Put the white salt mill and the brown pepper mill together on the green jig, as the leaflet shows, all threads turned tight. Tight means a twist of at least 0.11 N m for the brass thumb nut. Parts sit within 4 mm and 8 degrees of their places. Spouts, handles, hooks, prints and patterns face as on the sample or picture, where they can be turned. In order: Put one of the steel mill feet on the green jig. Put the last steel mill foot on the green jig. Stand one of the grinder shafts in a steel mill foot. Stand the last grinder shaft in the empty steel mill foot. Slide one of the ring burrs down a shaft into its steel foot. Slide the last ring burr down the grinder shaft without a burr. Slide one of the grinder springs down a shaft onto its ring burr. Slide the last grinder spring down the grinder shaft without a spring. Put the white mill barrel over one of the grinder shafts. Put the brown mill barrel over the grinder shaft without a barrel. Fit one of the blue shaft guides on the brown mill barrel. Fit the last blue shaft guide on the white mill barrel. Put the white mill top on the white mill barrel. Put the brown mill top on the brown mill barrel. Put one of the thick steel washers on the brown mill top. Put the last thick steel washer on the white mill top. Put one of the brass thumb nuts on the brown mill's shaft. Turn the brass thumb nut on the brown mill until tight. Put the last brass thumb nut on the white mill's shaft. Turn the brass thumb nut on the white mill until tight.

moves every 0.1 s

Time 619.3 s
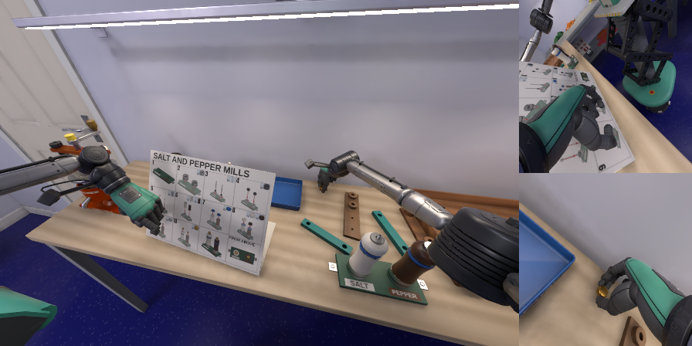C537 R564620384500600500514500599019t515527624i524560625m507561625r490540566l479539559e577556277 L422601319500600499410500544022t516479607i517428608m506456574r490460566l479461560e376535256

Rt502517496i499496498m499493497r501500497l501500497
Rt501512497m500495498l501501497
Rm500494498r500500497
Rr500500497l501500498
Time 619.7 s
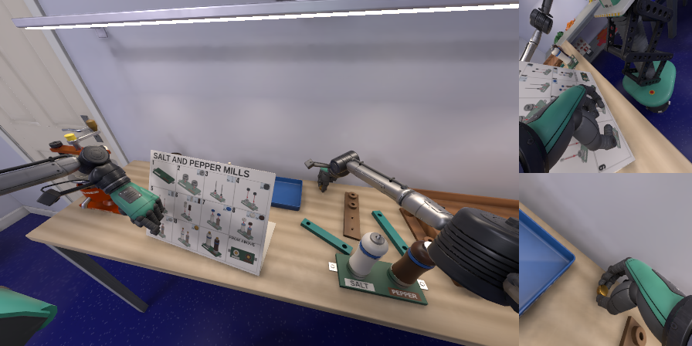C537 R564620384500600500514500599017t515530624i524561625m506561625r490540562l479540556e577556277 L422601319500600499410500544022t516479607i517428608m506456574r490460566l479461560e376535256

Rt501511497r500500497l500500498
Ri499494498r500500497l500500498
Rt501512497m500493497l500500498
Rr500501497l500501498 Lt500500501i500499502m500500501
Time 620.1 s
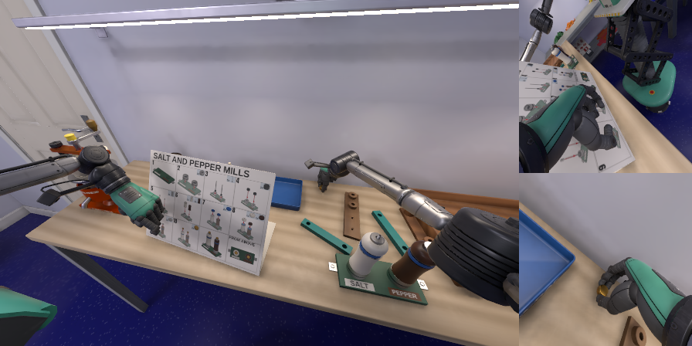C537 R564620384500600500514500599016t515530624i524560625m506561626r490540559l479540554e577556277 L422601319500600499410500544022t516479607i517428608m506456574r490460566l479461560e376535256

Rl500501498 Lt501505509i500492510m499499512
Lt501516516i501480516m498488533
Rr499501499l500501499 Lt502526515i504474513m499459546
Lt499527507i505478505m501446537
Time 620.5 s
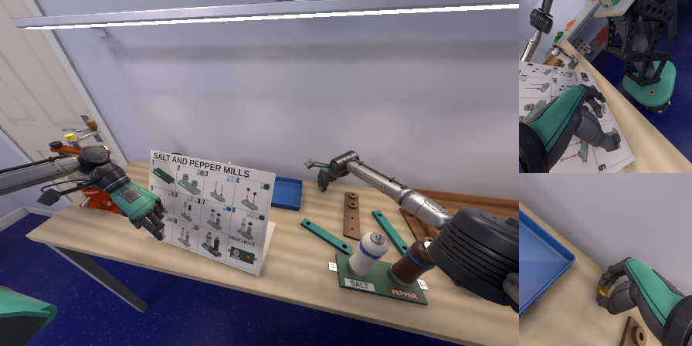C537 R564620384500600500514500599016t515530624i524560625m507561625r490541557l478541552e577556277 L422601319500600499410500544055t518495622i518407624m504444609r490460566l479461560e376535256

Lt499516501i506489500m502451516
Rr500502499 Lt497507499i504495499m502472502
Lt498503499
hold
